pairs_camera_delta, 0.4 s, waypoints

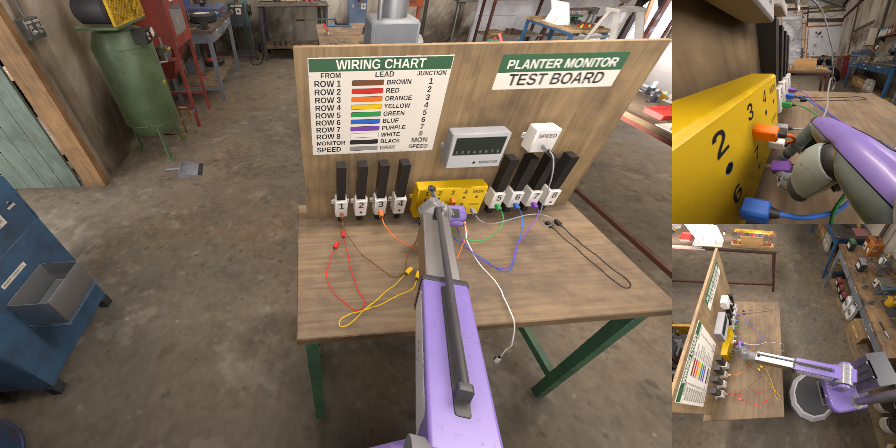R 448 -34 1184, 12 14 98, 99 -2 -12, 0, tips 9 39 122, 17 62 122, 7 32 70, -8 28 63, -17 31 56. Base. Camera 1692, 0 -74 -67

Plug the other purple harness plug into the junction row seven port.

position x=-1 y=-7 z=+7 rotation rx=-0.1 ry=+0.4 rz=+0.3 thumb thumb_x=+8 thumb_y=+19 thumb_z=-8 index index_x=+2 index_y=-18 index_z=-5 middle middle_x=+0 middle_y=+0 middle_z=-1 ring ring_x=-1 ring_y=+0 ring_z=-1 little little_x=+1 little_y=+0 little_z=+0
